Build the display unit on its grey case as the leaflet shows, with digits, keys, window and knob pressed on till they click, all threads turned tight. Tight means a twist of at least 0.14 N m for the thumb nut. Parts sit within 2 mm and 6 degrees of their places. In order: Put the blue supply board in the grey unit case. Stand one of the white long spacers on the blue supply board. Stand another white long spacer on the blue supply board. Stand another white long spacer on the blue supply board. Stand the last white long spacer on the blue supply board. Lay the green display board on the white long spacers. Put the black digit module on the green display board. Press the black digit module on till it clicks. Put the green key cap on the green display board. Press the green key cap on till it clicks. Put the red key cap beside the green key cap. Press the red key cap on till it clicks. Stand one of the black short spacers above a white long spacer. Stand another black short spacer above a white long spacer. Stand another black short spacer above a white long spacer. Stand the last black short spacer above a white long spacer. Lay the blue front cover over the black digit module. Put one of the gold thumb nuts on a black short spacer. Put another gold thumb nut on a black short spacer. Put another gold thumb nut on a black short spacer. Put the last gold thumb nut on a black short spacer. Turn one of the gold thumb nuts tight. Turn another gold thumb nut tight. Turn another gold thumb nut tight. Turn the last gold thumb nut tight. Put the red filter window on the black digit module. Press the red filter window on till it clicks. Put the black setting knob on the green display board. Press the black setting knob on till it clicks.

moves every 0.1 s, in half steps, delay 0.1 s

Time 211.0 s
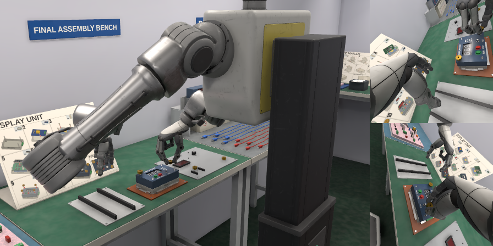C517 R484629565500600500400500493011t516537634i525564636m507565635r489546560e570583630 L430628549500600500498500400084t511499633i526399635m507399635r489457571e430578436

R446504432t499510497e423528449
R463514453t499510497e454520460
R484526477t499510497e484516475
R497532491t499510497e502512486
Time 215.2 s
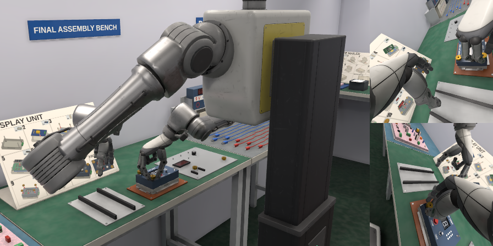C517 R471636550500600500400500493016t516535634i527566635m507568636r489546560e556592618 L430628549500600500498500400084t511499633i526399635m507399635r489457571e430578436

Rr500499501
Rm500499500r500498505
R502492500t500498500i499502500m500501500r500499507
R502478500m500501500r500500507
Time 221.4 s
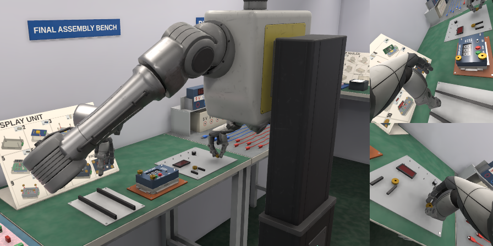C517 R531644621500600500425500566011t516536634i526563635m506563635r489546561e631561629 L431628549500600500498500400084t511499633i526399635m507399635r489457571e430578437

R404466429t500510497e404578502
R404468429t500510497
R404468429498498500500t500510497
R405470427t500510497e379570484
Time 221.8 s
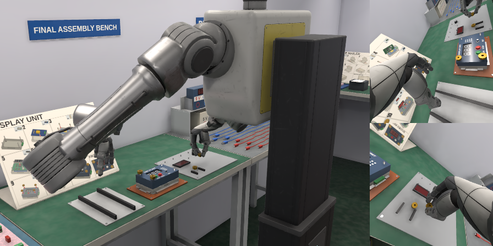C517 R509637605500600500425500566011t516536634i526563635m506563635r489546560e607581628 L430628549500600500498500400084t511499633i526399635m507399635r489457571e430578437

R405472427t500510497e372562479
R404474429t500510497e369552472
R406476430t500510497e374544465
R412480433t500510497e381534462
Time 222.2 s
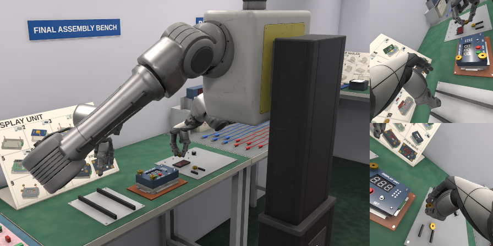C517 R491632592500600500425500566011t516536634i526563635m506563635r489546560e588590624 L430628549500600500498500400084t511499633i526399635m507399635r489457571e430578436

R428490445t500510497
R448500461t500510497
R473514479t500510497
R493524493t499510497
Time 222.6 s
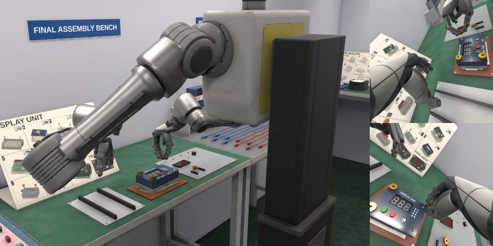C517 R477631582501600500425501566011t516536634i526563635m506563635r489546560e568596617 L430628549500600500498500400084t511499633i526399635m507399635r489457571e430578436

R502518498t499510497
Rt499510497
Rt499510497
Rt499510497
Rt499510497
Rt499510497
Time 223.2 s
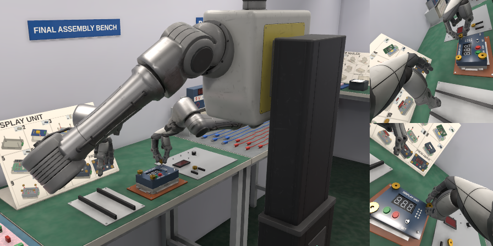C517 R476634582500600500425500566011t516536634i526563635m506563635r489546560e568597615 L430628549500600500498500400084t511499633i526399635m507399635r489457571e430578436

R504500501t499510497
R504500503t499509497
R504498503t499509497
Rt499509497
Rt499510497
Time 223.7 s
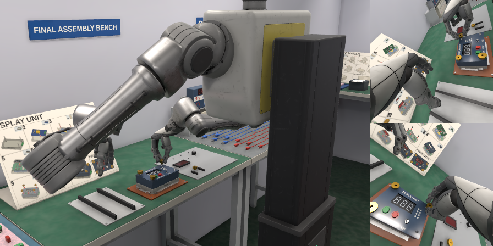C517 R477634582500600499425500566011t516536634i526563635m506563635r489546560e568597616 L430628549500600500498500400084t511499633i526399635m507399635r489457571e430578436

Rt499510497m500496498
Rt499509497
Rt499509497
Rt499509498
Rt498509498
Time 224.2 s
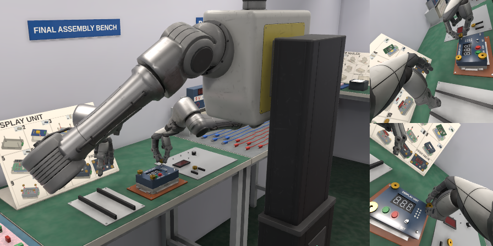C517 R477634582500600500425500566011t516536633i526563635m506564635r489546560e568597616 L430628549500600500498500400084t511499633i526399635m507399635r489457571e430578436

Rt498509498
Rt498510497
Rt498510497
R502500498t498510497
R500500498t498510497
R500502498t498510497
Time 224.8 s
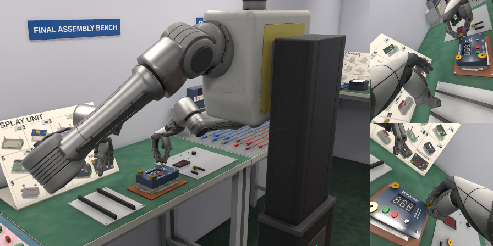C517 R477634582500600500425500566011t516536634i526563635m506564635r489546560e568597615 L430628549500600500498500400084t511499633i526399635m507399635r489457571e430578436

R500504498t498510497i498494498
R502506498t498510497
R504506501t498510497
R504506501t498510497i499494498
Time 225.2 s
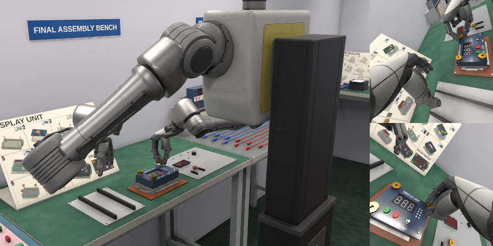C517 R476635581500600499425500566011t516536634i525563635m506563635r489546560e568597615 L430628549500600500498500400084t511499633i526399635m507399635r489457571e430578436

Rt498510497
Rt498508498i499495498m501497499
Rt497508497
Rt497508497
Rt499504499i500497499m500498499
Rt500500501i500499500m499500500
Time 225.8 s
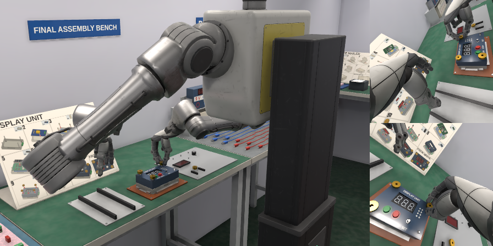C517 R477636582500600500425500566011t516536634i525563635m507564635r489546560e568598615 L430628549500600500498500400084t511499633i526399635m507399635r489457571e430578436

Ri500501500
Rt500499500m500501500
Ri500501500m500501500
Rt500499499i500501500m500502500
Rt500497500i500503500m500504500
Ri499503500
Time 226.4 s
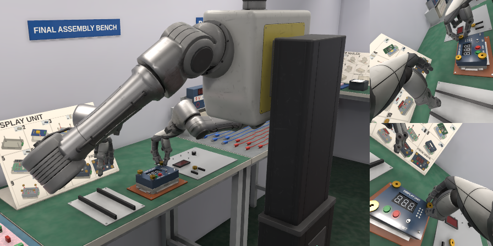C517 R477636582500600500425500566015t516534634i526566635m506566635r489546560e568598615 L430628549500600500498500400084t511499633i526399635m507399635r489457571e430578436

Rt500499500r500499501
Ri500502500r500498505
R502492500t500498500i500503500m500502500r500499507
R502480500r500500507e488492508
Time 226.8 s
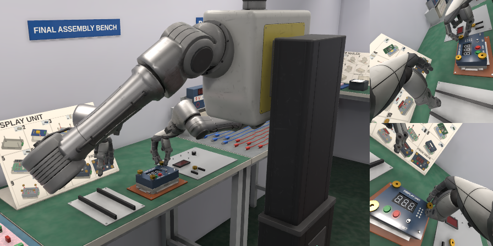C517 R477636582500600499425500566020t516532634i525569635m506569635r489545562e568598615 L430628549500600500498500400084t511499633i526399635m507399635r489457571e430578436

R509472506500502500500i500501500r500499506
R520474511500504500500
R540484525500510500500r500499502
R564496541502514500500r500500501
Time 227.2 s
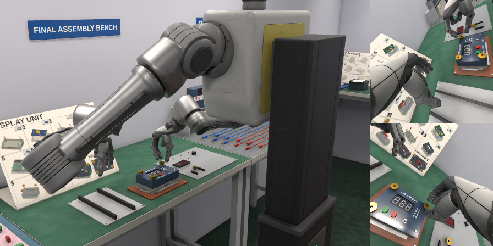C517 R479631583500600499426500567024t515530634i525571635m507571635r489544570e571596617 L430628549500600500498500400084t511499633i526399635m507399635r489457571e430578436

R585510553502518500500e586488518
R599520563500522500500e602480519
R599526563500524498500e605478513
R588528555500522498500e594478507
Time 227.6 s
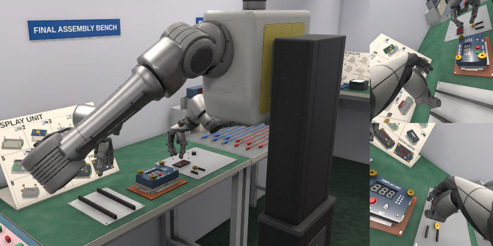C517 R494633593500600500434500575024t515530634i525571635m507571635r489544571e586594620 L430628549500600500498500400084t511499633i526399635m507399635r489457571e430578436

R564528539502516498500
R540528525502510500500
R520520513
R509510506
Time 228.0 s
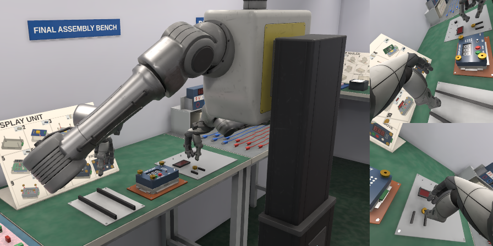C517 R508639602500600500444500583024t515530634i525571635m506571635r489544571e601591620 L430628549500600500498500400084t511499633i526399635m507399635r489457571e430578436

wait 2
R500498498
hold
R500498498
R498498498
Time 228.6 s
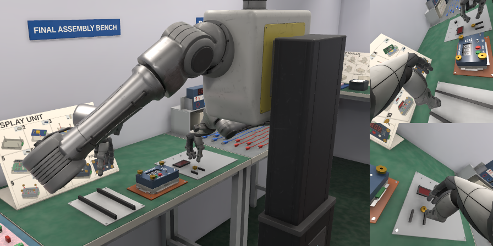C517 R509640603500600500444500583024t515530634i525571635m506571635r489544571e603591620 L430628549500600500498500400084t511499633i526399635m507399635r489457571e430578436

hold
R500498498
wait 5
R502508498
R502520498
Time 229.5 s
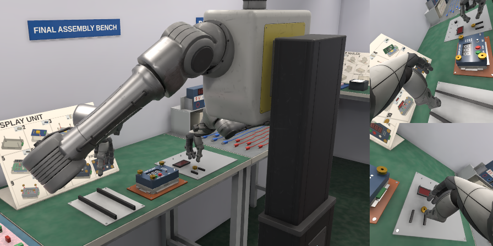C517 R508640602500600500444500583024t515530634i525571635m506571635r489544571e602591620 L430628549500600500498500400084t511499633i526399635m507399635r489457571e430578436

R504532499498500500500
R504536501
R502532500e500504498
R500522498t500501500i500498500m500498500e498502500
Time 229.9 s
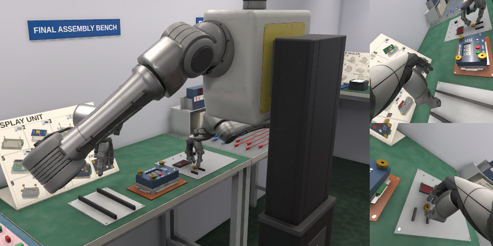C517 R509647602501600499444501583024t515530634i525571635m506571635r489544571e603592618 L430628549500600500498500400084t511499633i526399635m507399635r489457571e430578436

R502510500t501504500i500495500m500495500
R502502498i500495500m500495500
Rt501504500i500495500m500495500
Rt501504500i500495500m500495500
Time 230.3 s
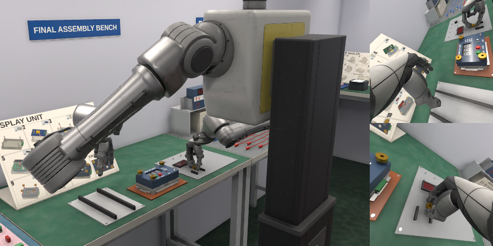C517 R508649602500600500444501583017t516533634i525567636m506567636r489544571e603592618 L430628549500600500498500400084t511499633i526399635m507399635r489457571e430578436

Rt500499500i500495500m500497500
Rt500504499i500499499m500498499
Rt501509498i500498499m500497498r500500497
Rt501511497m500497498
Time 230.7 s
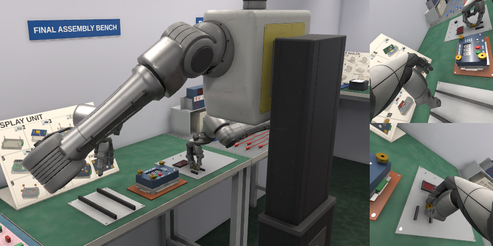C517 R508649602500600499444501583014t516534634i526563635m507564636r489544571e603592618 L430628549500600500498500400084t511499633i526399635m507399635r489457571e430578436

Rt501507498i499498499m500497498r500500497
Rt501508498i499495499m500495498r500500497
Rt500507498m500494498r500500497
Rt501508498r500500497
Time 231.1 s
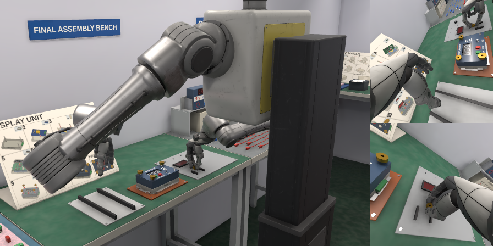C517 R508649602500600499444501583012t516536634i526564635m507565635r489544567e603592618 L430628549500600500498500400084t511499633i526399635m507399635r489457571e430578436

R500496498
R499486494t501508498r500501497
R492472487500496500500t501509498i499496498r500501497
R478458464500492500500t501509497
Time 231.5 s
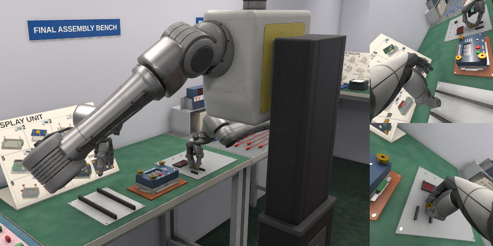C517 R508648602500600499444501583012t516535634i526563636m507564635r489544564e603592618 L430628549500600500498500400084t511499633i526399635m507399635r489457571e430578436

R463446439502486500500t501510497r500501498e444518495
R453440419502482500500t501510497e425526490
R446440412500478500500t501510498r500502499e412528483
R444446410498478500500i499495499e407528476
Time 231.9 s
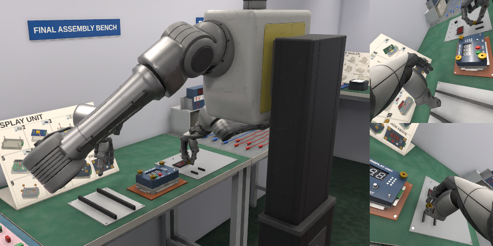C517 R500637589500600500436500577012t516536634i526563635m507564636r489546561e588597615 L430628549500600500498500400084t511499633i526399635m507399635r489457571e430578436

R449456415500480500500t501511497m500494498e409522473
R461474431500484500500t501511496i499495498e429516476
R474496451500488500500t501511496e454510482
R486516473t501511497m499493497
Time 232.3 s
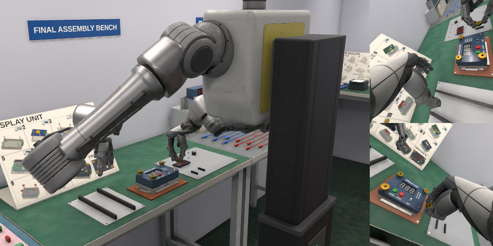C517 R491630574500600501427500568012t516536634i526563636m507564636r489547560e576601611 L430628549500600500498500400084t511499633i526399635m507399635r489457571e430578436

R497528491t501511497
R502522500
hold
hold
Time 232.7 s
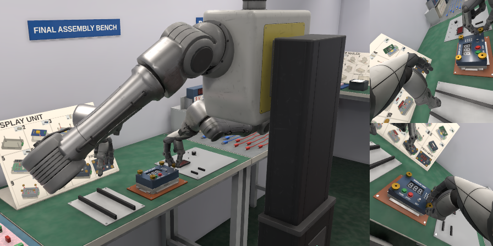C517 R489634571500600501425500566011t516536634i526563635m507564636r489547560e574602609 L430628549500600500498500400084t511499633i526399635m507399635r489457571e430578436

hold
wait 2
R504498501
hold
R504498501
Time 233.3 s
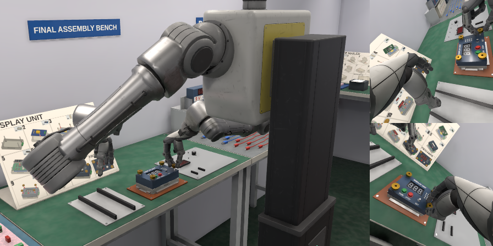C517 R489634571500600500425500566011t516536634i526563635m506564636r489547560e574602609 L430628549500600500498500400084t511499633i526399635m507399635r489457571e430578436

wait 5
R502500500
hold
R502502500
R502506498
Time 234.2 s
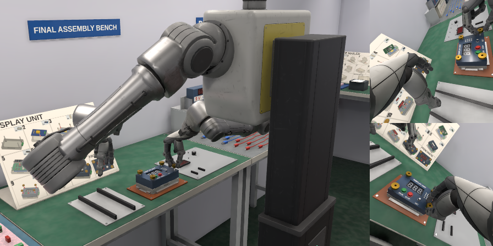C517 R489634571500600500425500566011t516536634i526563635m506564636r489547560e574602609 L430628549500600500498500400084t511499633i526399635m507399635r489457571e430578436

R502508498
R502508500
R502506500
hold
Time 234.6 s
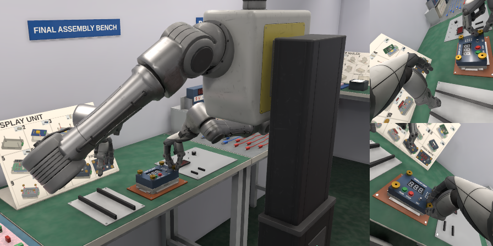C517 R489636571500600500425500566011t516536634i526563635m506564636r489547560e575602609 L430628549500600500498500400084t511499633i526399635m507399635r489457571e430578436

hold
Rt501509498i499497499m500495498
Rt500503499i500499499m500498499
Rt500499500i500501500m500501500
hold
Rt500499500i500501500m500501500
Ri500501500m500501500
Rt500497500i500503500m500503500
Rm500503500
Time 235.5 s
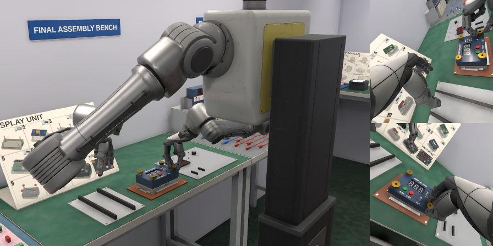C517 R489636571500600500425500566017t516533634i526565635m507567636r489547560e575602609 L430628549500600500498500400084t511499633i526399635m507399635r489457571e430578436

Ri500503500m500503500r500499502
Rt500501500i500502500r500498505
R502496500t500501500i500502500r500499506
R502482500r500499506
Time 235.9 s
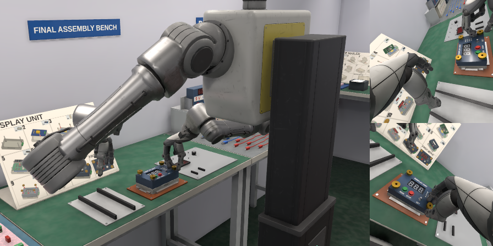C517 R489636571500600500425500566021t516532634i526569635m507570636r489545565e575602609 L430628549500600500498500400084t511499633i526399635m507399635r489457571e430578436

R502468500r500499505
R502468498t500499500r500498504e487494508
R502476498e488494508
R502486500500498500500e493496505
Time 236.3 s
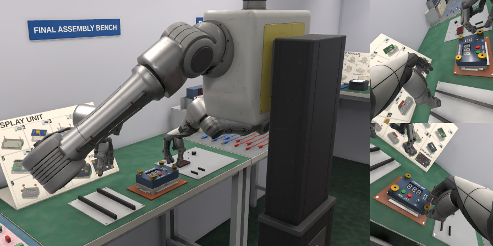C517 R489631571500600500425500566021t515532634i526569635m507570636r489544570e574602609 L430628549500600500498500400084t511499633i526399635m507399635r489457571e430578436

Rr500500501
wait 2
Rt500499500i500503501m500499499
Rt498491502i498513503m499492494
Rt496476502i497528503m499480475
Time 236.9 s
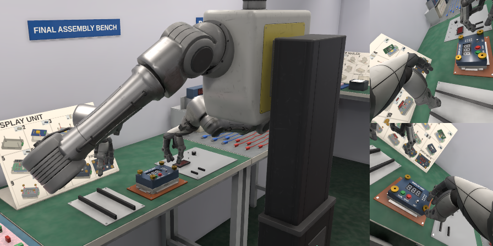C517 R489630571500600500425500566022t515531634i526570635m507569635r489543571e573601610 L430628549500600500498500400084t511499633i526399635m507399635r489457571e430578436

Rt495466500i494534499m500481459
Rt495469497i494527496m501490459
Ri494514496m501498473
hold
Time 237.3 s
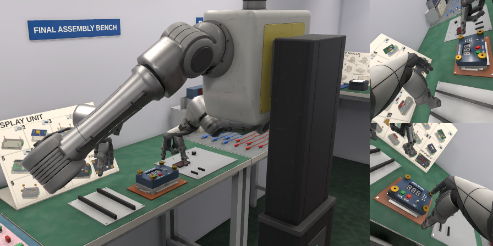C517 R489630571500600500425500566068t509494634i519609635m506548588r489543571e573601610 L430628549500600500498500400084t511499633i526399635m507399635r489457571e430578436

Rm500499495
hold
hold
hold
Re512516478
